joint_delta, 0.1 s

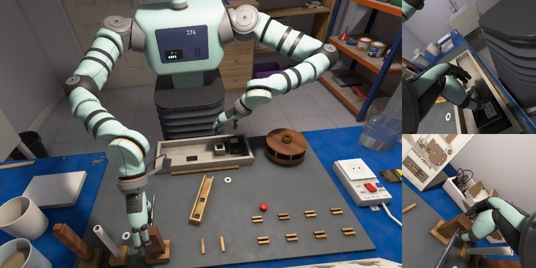R joints 78 31 -66 59 68 -68 69, 687 -115 146, 1 0 -100, 100 1 1, 40, tips 13 13 104, 17 66 105, 4 65 105. L joints 48 65 -57 126 110 -67 -1, 312 128 121, -24 2 -97, -9 99 4, 56, tips 13 -5 105, 18 -74 105, 4 -73 105. Torso joints 253. Base. Camera 936 32 650, -75 0 -66, 7 100 -7

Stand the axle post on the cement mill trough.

R501499500497501501498495t501506500i500495500m500495501 Lt500500500i500500500m500500500 B500500500
